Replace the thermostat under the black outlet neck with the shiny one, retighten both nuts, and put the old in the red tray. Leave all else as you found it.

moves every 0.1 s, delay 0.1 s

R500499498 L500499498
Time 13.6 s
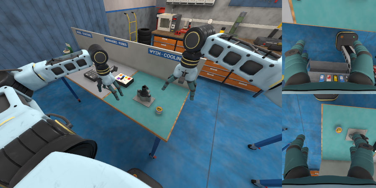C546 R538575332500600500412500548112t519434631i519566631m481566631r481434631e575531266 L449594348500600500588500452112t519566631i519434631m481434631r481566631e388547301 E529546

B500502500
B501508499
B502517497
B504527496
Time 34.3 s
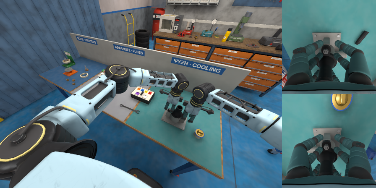C546 R565627329500600500451500413026t519479631i519521631m481521631r481477631e591558258 L541627343499600501549500587026t519521631i519479631m481478631r481521631e467554327 E529546

R507499479e517495486 L492500518m500500501
R487500464m500489499r500499500e522495481 L518500532m500498500r500489498
R472500472m500492499 L533499524r500494499
R473500492m500497500 L529499504m500499500r500498500
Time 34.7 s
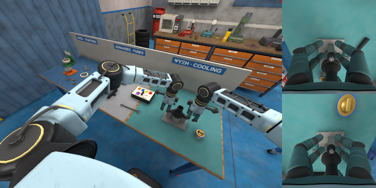C546 R571626328501600500451500413026t519479631i519521631m481525631r481480631e596557255 L536627343500600501548499588026t519521631i519479631m481480631r481524631e465553328 E529546

R492499519m500500499 L506499479
R513500534m500501500r500511498 L481500466m500512498
R528499526r500510498 L466500474m500509498e465490513
R526499505r500503499 L469499493m500503499e473493509
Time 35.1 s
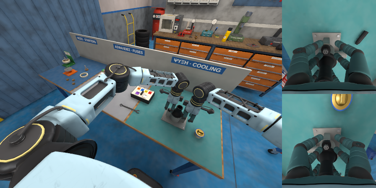C546 R565626329500600500451500413026t519479631i519521631m481520631r481477631e591557258 L540626343499600501549500587026t519521631i519479631m481477631r481521631e467553327 E529546

R507499478r500500501e517497486 L493500518m500500501
R487500464m500489498r500499501e521494481 L518500532m500498501r500489498
R472500472m500492498 L532499524
R473500492m500497500 L528499504r500499500
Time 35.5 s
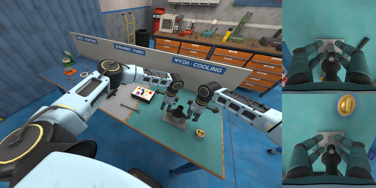C546 R570626326501600500451500413026t519479631i519521631m481523631r481479631e595557255 L537626345500600500548500587026t519521631i519479631m481480631r481522631e465552328 E529546

R492499519m500500501 L506499479
R513500534m500501501r500511498 L481500466m500512498
R527499526m500501500r500510498 L466500474m500509498
R525499505r500503499 L469499493m500503499
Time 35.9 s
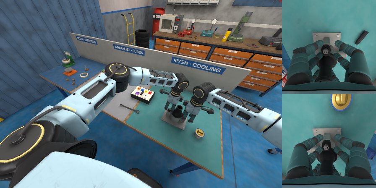C546 R565626329500600500451500413026t519479631i519521631m481521631r481477632e591557258 L540626342499600501549500587026t519521631i519479631m481477632r481521631e467553327 E529546

R507499479m500495499 L493500518m500499500r500496499
R486500464m500489498r500499500e522496480 L518500532r500489498
R472500472m500491498e510497491 L533499524
R473500492m500497499e494498506 L529499505r500498499
